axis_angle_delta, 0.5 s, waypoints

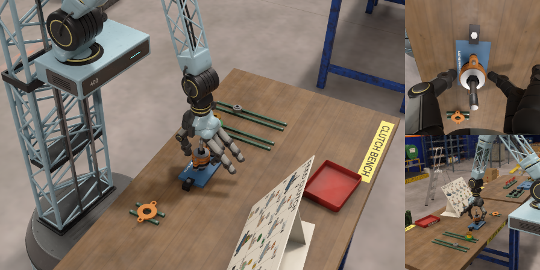R 560 -1 69, 2 0 -100, 99 12 2, 69, tips 0 -47 176, 30 124 157, 0 45 178, -30 125 157. Base. Camera 1299 -1072 1256, -43 63 -65, 82 58 1

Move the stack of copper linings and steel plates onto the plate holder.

position: 0.2 0.1 -0.1; rotation: -0.99 -0.15 0.07 0.6; gripper: 6.0; thumb: 0.0 0.5 0.0; index: 0.0 0.0 0.0; middle: 0.0 -0.5 0.0; ring: 0.0 0.0 0.0
base: 0.0 0.0 0.0
